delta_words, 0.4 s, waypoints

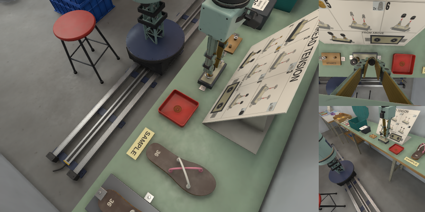R 144 520 426, 0 100 0, -66 0 -75, 26. Camera 1381, -6 89 46, 100 7 0

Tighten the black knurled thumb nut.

R right 0 tipaway 0 open 19
